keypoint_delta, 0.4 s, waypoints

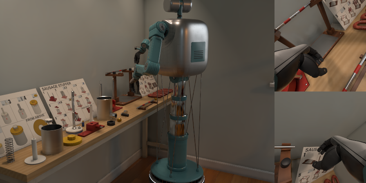R -5 249 2625, -17 98 5, -30 -10 95, 38, tips 15 20 124, 21 73 125, 4 73 125. L -10 454 2258, 19 98 4, 69 -10 -71, 25, tips 15 -27 124, 21 -67 125, 4 -67 125. Base. Camera 1376, 0 20 98, 100 0 0

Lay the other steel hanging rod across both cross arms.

R538581504492492468524509483t500500500i500500500 L496515524521487478525499466t500500500i500500500m500500500 B500500500
